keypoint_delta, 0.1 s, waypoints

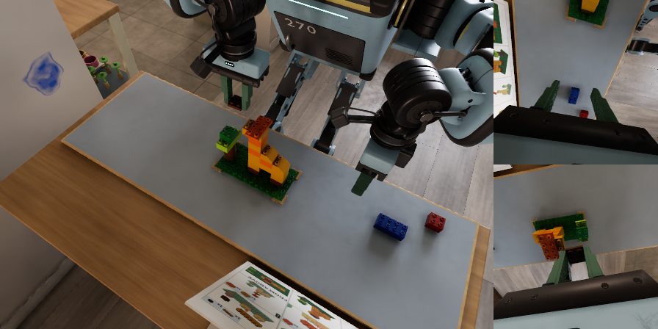R -16 442 466, 0 100 2, -89 -1 46, 31. L 232 494 315, 0 100 -1, 52 1 85, 60. Base. Camera 660, 1 82 57, 100 -1 0

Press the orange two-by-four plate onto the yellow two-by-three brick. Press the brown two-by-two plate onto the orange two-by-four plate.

R535497478473500510527501484 L500499500499501501499501501 B500500500
